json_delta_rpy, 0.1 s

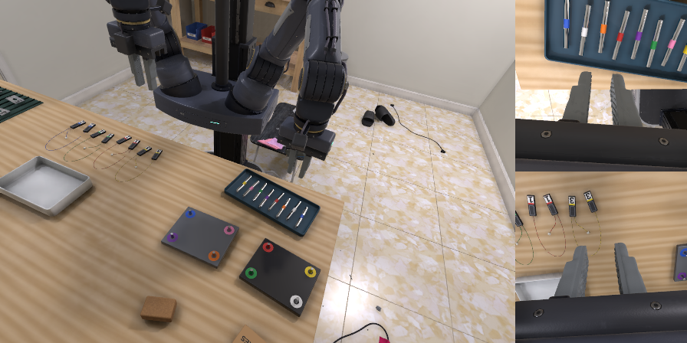R 465 17 242, 0 0 -100, 13 99 0, 26. L 481 410 118, 0 0 -100, -18 -98 0, 19. Camera 967 420 548, -71 -15 -69, -30 95 10

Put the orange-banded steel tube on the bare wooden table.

{"right": {"position": {"x": 2.3, "y": 0.8, "z": -4.4}, "rotation": {"roll": -0.1, "pitch": 0.1, "yaw": -1.3}}, "left": {"position": {"x": 8.6, "y": -1.8, "z": -14.5}, "rotation": {"roll": 0.4, "pitch": -0.3, "yaw": -0.5}}}
